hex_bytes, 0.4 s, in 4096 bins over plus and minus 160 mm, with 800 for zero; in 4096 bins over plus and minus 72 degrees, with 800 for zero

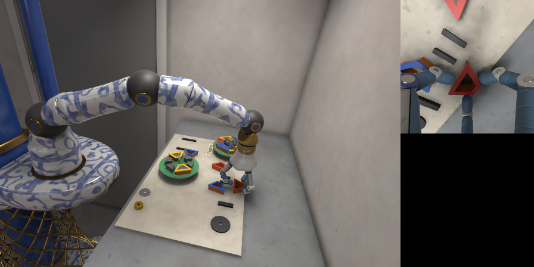R 180 537 634, 0 100 0, 99 0 -16, 42, tips 0 -29 133, 25 14 133, -25 15 133. Base. Camera 561, 4 47 88, 100 -8 0

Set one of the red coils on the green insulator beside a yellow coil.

800800800800800800C8B80085B8007CA7E58018417D8801800800800
